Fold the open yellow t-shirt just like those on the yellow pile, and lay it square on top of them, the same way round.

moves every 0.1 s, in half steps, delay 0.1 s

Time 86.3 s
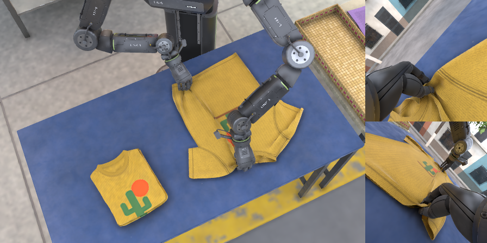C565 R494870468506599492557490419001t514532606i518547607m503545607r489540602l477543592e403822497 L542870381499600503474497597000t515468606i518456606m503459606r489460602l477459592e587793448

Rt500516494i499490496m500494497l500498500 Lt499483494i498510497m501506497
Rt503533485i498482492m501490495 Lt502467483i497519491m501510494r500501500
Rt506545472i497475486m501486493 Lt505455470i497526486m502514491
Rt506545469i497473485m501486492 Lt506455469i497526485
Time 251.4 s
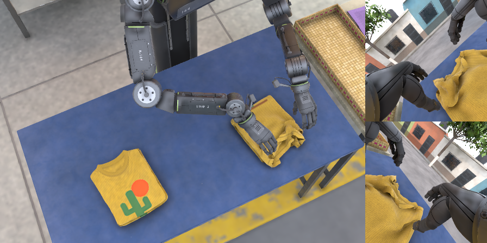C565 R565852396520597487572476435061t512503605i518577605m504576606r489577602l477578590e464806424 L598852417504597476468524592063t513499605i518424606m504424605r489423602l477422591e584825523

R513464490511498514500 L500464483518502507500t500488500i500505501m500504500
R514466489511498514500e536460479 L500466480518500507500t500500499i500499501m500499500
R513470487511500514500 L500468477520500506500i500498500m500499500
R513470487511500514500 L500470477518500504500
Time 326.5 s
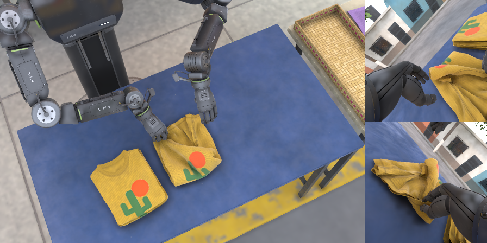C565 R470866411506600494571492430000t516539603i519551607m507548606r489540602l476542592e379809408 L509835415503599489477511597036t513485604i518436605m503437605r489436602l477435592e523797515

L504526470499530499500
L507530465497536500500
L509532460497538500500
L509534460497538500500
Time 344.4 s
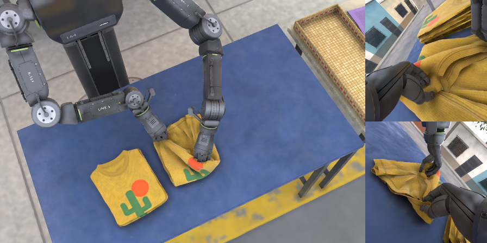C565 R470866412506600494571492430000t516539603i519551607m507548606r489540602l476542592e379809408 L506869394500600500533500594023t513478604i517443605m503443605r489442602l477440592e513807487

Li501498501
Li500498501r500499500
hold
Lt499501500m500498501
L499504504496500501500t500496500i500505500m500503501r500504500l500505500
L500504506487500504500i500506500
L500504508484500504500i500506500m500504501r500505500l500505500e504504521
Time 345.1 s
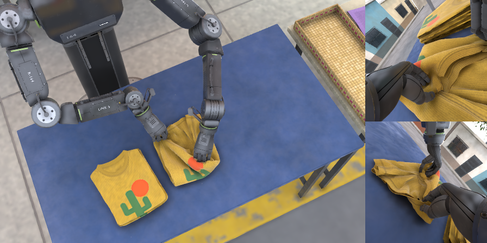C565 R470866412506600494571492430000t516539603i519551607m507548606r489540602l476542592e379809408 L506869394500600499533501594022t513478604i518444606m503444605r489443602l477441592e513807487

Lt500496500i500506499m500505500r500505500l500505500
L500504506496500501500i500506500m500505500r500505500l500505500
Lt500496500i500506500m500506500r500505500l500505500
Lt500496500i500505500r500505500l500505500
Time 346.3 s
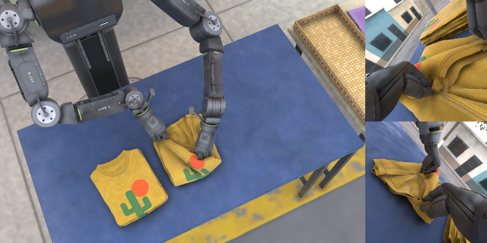C565 R470866411506600494571492430000t516539603i519551607m507548606r489540602l476542592e379809408 L506869394498600491533509594005t512471606i518459605m503450605r489460603l477459592e513807490

hold
hold
Li495527484
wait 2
L499500504i495527484m500509496
L499494507t507457471
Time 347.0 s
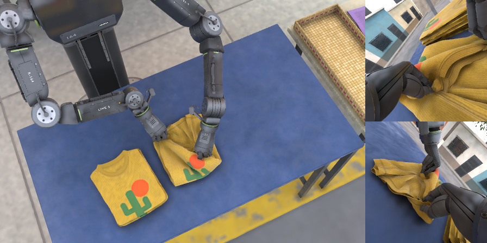C565 R470866411506600494571492430000t516539603i519551607m507548606r489540602l476542592e379809408 L506869394498600491533509594000t513469605i519458606m504455604r489462602l477460592e513807490

L499490507
L500486508
L498480513500498500500m501509495
L497476517500494500500
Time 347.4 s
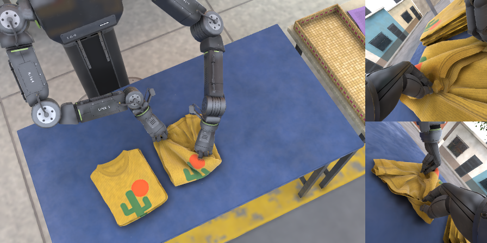C565 R470866411506600494571492430000t516539603i519551607m507548606r489540602l476542592e379809408 L507868394498600492533509594000t512469605i519458606m503455604r489462602l477460592e514807491

L497472523500492500500
L497472523500490500500
L498474527500490500500
L497476528500488500500
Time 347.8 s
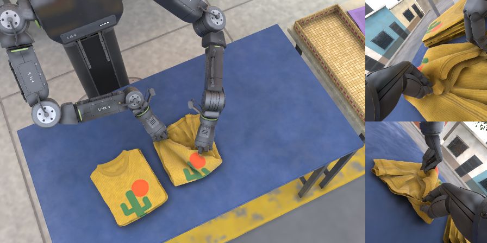C565 R470866411506600494571492430000t516539603i519551607m507548606r489540602l476542592e379809408 L507864398498600492529509595000t512469605i519458606m505455604r489462602l477460592e516805495

L496476530500486500500
L494476531500484500500
L494478531500484500500
L497478531500484500500
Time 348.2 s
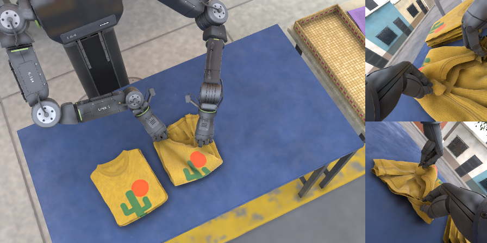C565 R470866411506600495571492430000t516539603i519551607m507548606r489540602l476542592e379809408 L506860402499600491521509597000t512469605i519458606m505455604r489462602l477460592e518804501

L497484523
hold
hold
hold
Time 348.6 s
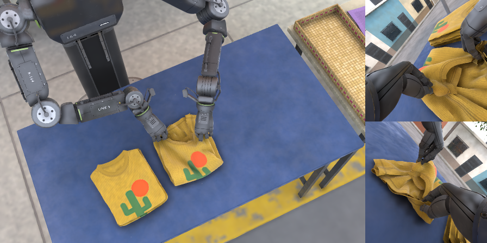C565 R470866412506600494571492430000t516539603i519551607m507548606r489540602l476542592e379809408 L506857406499600491514509599000t512469605i519458606m505455604r489462603l477460592e519803506

hold
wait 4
L497496506500496500500
L496492510500492500500
L494490517500488500500
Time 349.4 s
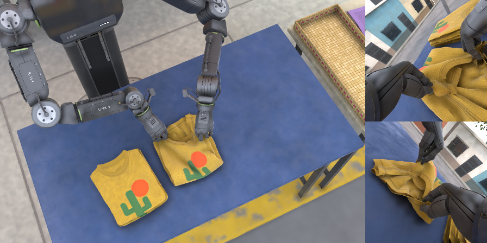C565 R470866411506600494571492430000t516539603i519551607m507548606r489540602l476542592e379809408 L506857407499600491514509599000t512468605i519458606m505455604r489462603l477460592e519803506

L493488524500486500500
L491486531500482500500
L490486535500478500500
L488488540500476500500
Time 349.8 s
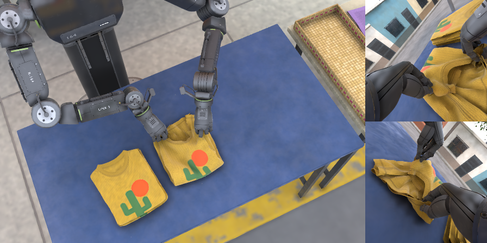C565 R470866411506600495571492430000t516539603i519551607m507547606r489540602l476542592e379809408 L506855410500600491506509599000t512468605i519458606m505455604r489462603l477460592e520803510

L488492540500474500500
L487496541500474500500
L486498542500474500500
L486502542500474500500
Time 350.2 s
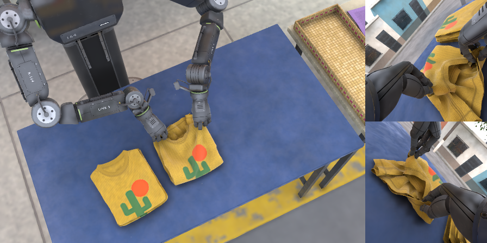C565 R470866411506600495571492430000t516539603i519551607m507547606r489540602l476542592e379809408 L504854417500600491491509599000t512468605i519458606m505455604r489462603l477460592e519803516

L486506542500476500500
L486510539501478499500e490506527
L487512535501482499500e491506523
L488510528500484500500e491506517
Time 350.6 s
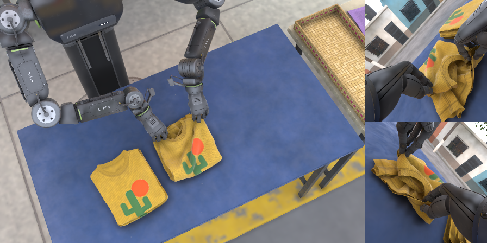C565 R470866411506600495571492430000t516539603i519551607m507547606r489540602l476542592e379809408 L502855424502600491477509597000t512468605i519458605m505455604r489462603l477460592e517805522

L490508521500488500500
L493504513
hold
hold
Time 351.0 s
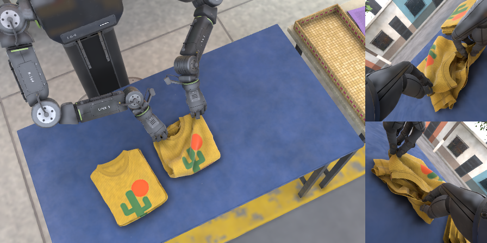C565 R470866411506600494571492430000t516539603i519551607m507547606r489540602l476542592e379809408 L501857428502600491469509595000t511468605i519458605m505455604r489462603l477460592e515806525

hold
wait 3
L504502507
L510508513503498500500
L515512516504496501500
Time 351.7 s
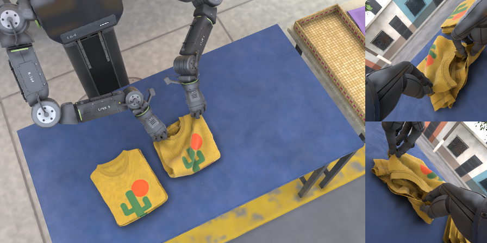C565 R470866411506600494571492430000t516539603i519551607m507547606r489540602l476542592e379809408 L501857428503600492469509595000t511468605i519458605m505455604r489462603l477460592e515805525

L515512516504496501500
L515512516504496501500
L515512516503496500500
L513518510503494500500
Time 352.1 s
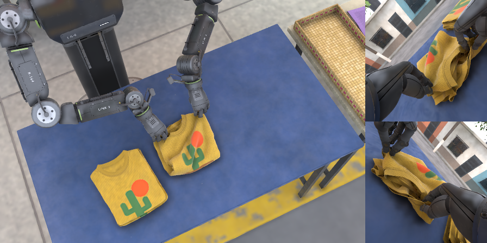C565 R470866411506600494571492430000t516539603i519551607m507547606r489540602l476542592e379809408 L504859430502600494467506594000t511468605i519458605m505455604r489462603l477460592e516804527

L510524504503494500500
L506530500504494501500
L506530497503494500500
L503530497
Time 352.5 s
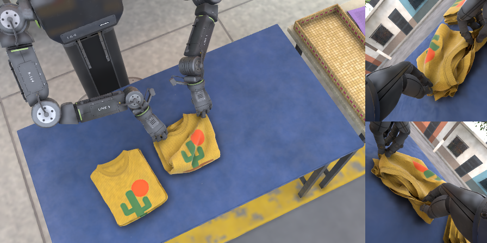C565 R470866411506600494571492430000t516539603i519551607m507547606r489540602l476542592e379809408 L506863431501600496464504593000t511468605i519458605m505455604r489462603l477460592e515805527

L501528496
L496520496
L489510494
L486504494
